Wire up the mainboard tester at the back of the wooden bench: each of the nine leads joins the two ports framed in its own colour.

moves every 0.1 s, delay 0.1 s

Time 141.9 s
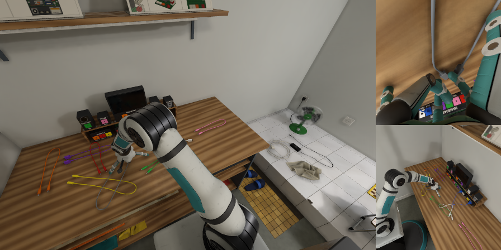C543 R403695378478593531449463578044t500528600i611465629m518525647r482525647l389464629e473565314

R501504499l501499500
Ri500499500l501499501
Rl502499501
hold
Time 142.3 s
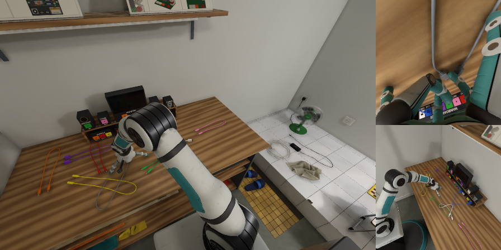C543 R402695378478593530449463578044t500528600i611465630m518525647r482525647l388464629e473565314

Rl503499502
Rl504498502
Rm493491501r507491501l501499501
Rl502499501
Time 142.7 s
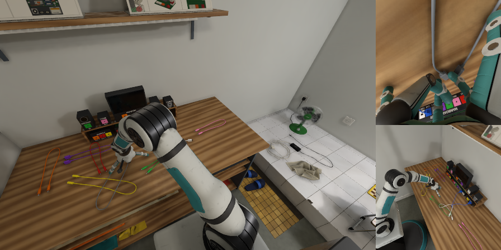C543 R402695378479593530449463578044t500528600i612465629m518525647r482525647l389464629e473565314

Rm493491501r507490500
Rm492489499r509488498l503500502
R502504499m490490498r510489497l503500502
Rm487489496r512488496
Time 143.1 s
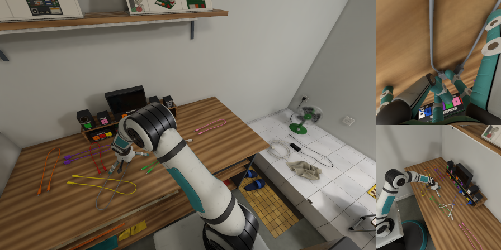C543 R402695378478593531449463578033t500528600i612464629m515517650r485518649l389463630e473565314

Rm486490495r514488494l501501501
Rr514490494
Rm487492494l498502499
hold
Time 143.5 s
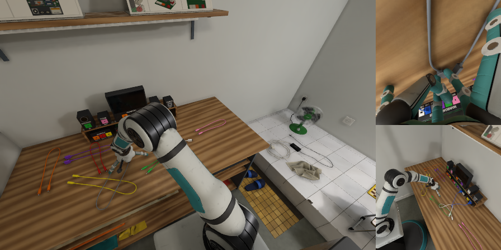C543 R402694379478592532450461577029t500528600i612463629m514514651r486514651l390464631e473565314

hold
R504505498
R504502498
R504499498
R503495498
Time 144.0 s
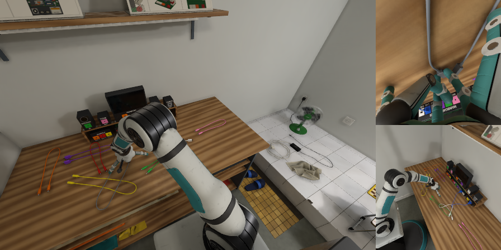C543 R402694379478592532450461577028t500528600i613463629m514513651r486513651l389466630e473565314

R502489498
R501485499
R501489499
hold
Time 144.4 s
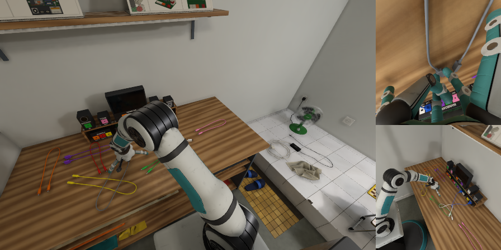C542 R408688384479593531449462577025t500528600i612464629m514509650r486510650l389466630e480559319

hold
hold
Ri496501504l513503510
Ri481506514l525506515
Ri477508515l525506514
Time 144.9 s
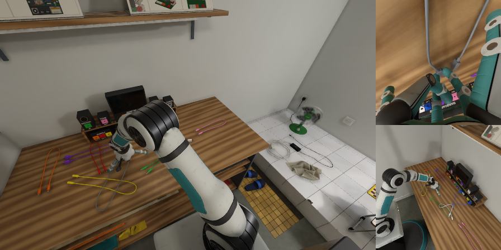C542 R408687384479593531449462577025t500528600i612464629m514509650r486510650l389466630e480559319

Ri475508514l526508512
Ri474508511l526509508
Ri473509508l522507507
Ri474508506l521507505
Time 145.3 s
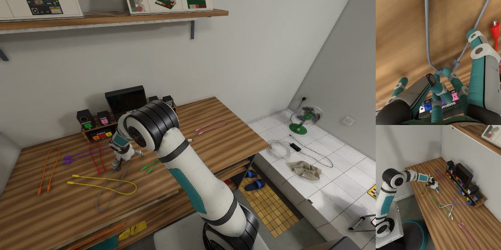C543 R403690378479593531449462578025t500528600i588472645m514509650r486510650l418473647e475562312

Ri477508504l519506503
Ri480507503l520506502
Ri481506502l520506501
Ri481506500l518506500
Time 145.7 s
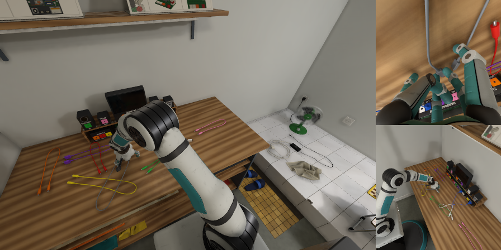C543 R403690378479593531449462578025t500528600i556482653m514509650r486510650l446483653e475562312

hold
Ri498501498l502501498
Ri477507493l523508494
Ri483506498l517505498
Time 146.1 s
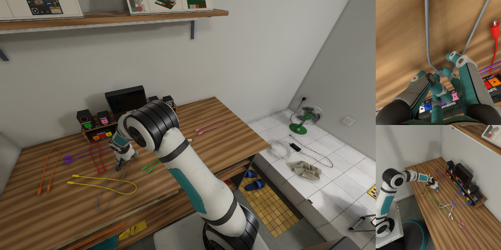C543 R403690378479593531449462578025t500528600i538488653m514509650r486510650l463488653e475562312

Ri486505499
Ri487504498l515505497
Ri484505496l515505496
Rl512504496
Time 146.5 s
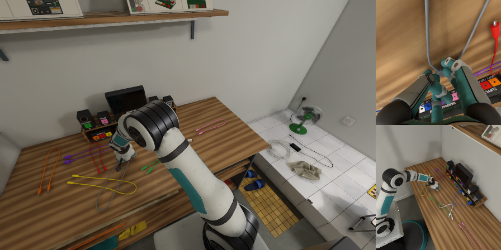C543 R403690378479593531449462578025t500528600i521493651m514509650r486510650l480493651e475562312

hold
Ri494503497l505503497
Ri492505495l508505495
Ri490507493l511507493
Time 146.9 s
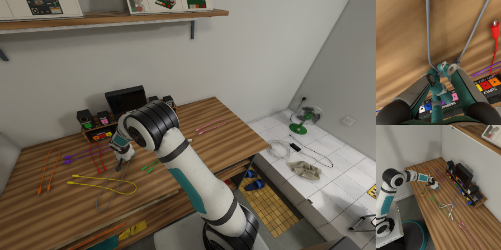C543 R403690378479593531449462578025t500528600i511495649m514510650r486510650l489495649e475562312

Ri488508492l513508492
Ri487509491l514509491
Ri485509490m486495494r513492494l515509490
R502497501
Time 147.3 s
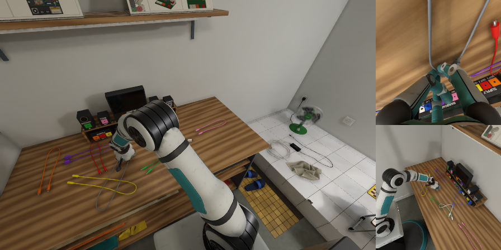C543 R403690378479593531449462578027t500528600i509498647m514511650r486512650l491498647e475562312

R504489507500500499500
R508479515
R512474527501502499500
R515473537501503499500
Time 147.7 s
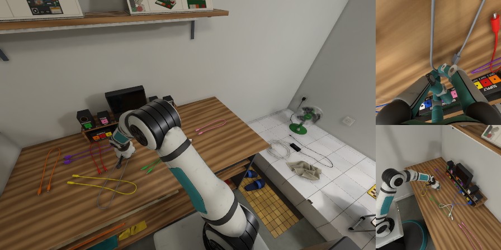C542 R409684386480593531448463577028t500528600i509500647m514513651r486512651l491499647e482558319

R517475542500503499500
R518476544500503499500
R518479544500503499500
R517480545500503500500
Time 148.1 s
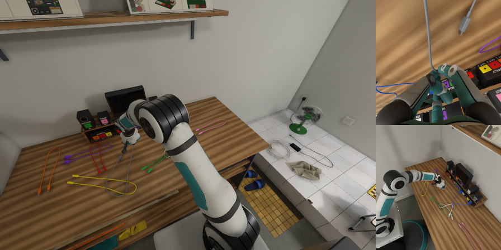C542 R416672405483593532451463579028t500528600i509500647m514513651r486512651l491499647e487557324

R516481546
R516483546501502501500
R514486547
R512489546500501501500
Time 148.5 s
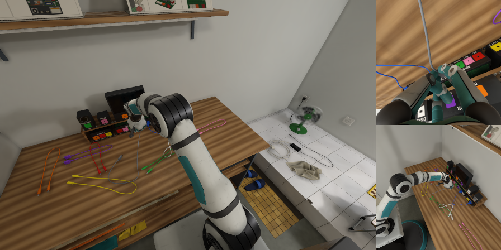C542 R421665422484593532453464581028t500528600i509500647m514513651r486512651l491499647e490562332

R507494537500500501500
R502498525501499501500
R500499511501499501500
R501499503
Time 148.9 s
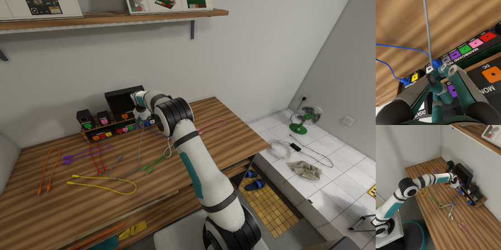C542 R425662440482593532454463581028t500528600i509500647m514513651r486512651l491499647e490570340

hold
hold
R498511499500505500500
R495524499500509500500
